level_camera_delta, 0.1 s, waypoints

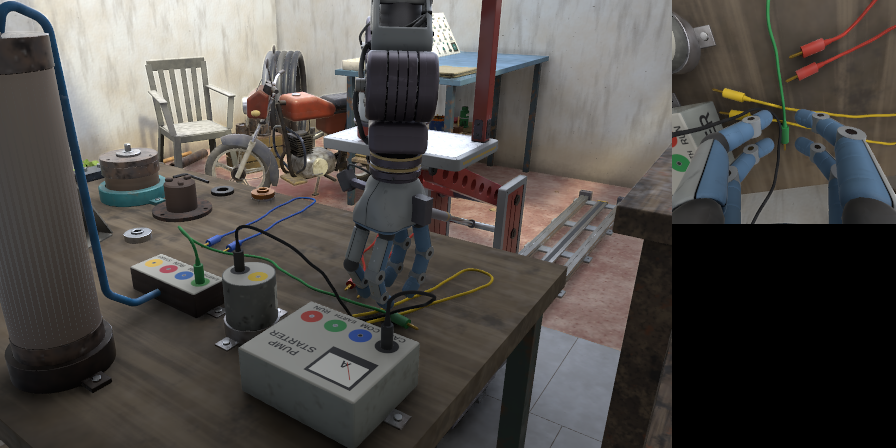R 61 348 646, -3 100 3, 71 0 70, 24, tips 18 -20 147, 18 20 147, -18 20 147, -18 -20 147. Camera 395, 0 38 93, 100 1 0

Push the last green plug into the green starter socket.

R505500504505501505501t500500500i500500500m500501500r500500500
